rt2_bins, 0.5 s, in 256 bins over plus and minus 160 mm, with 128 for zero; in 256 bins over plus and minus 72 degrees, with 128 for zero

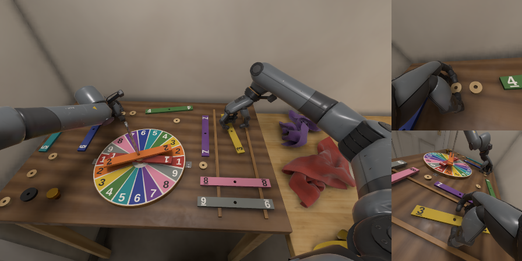R 572 -278 22, -28 3 -96, 25 97 -4, 24, tips 18 19 108, 26 74 109, 6 43 75, -13 40 67. L 781 177 -2, 6 -30 -95, -95 -29 4, 11, tips 18 -27 106, 26 -65 107, 6 -44 72, -13 -40 64. Base. Camera 128 -18 525, 67 -15 -72, -22 -98 0

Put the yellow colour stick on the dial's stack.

0 128 128 128 128 128 128 192 128 128 128 128 128 128 128 128 128 128 128 128 128 128 131 128 128 128 235 128 128 128 128 128 129 128 128 125 128 128 125 128 128 128
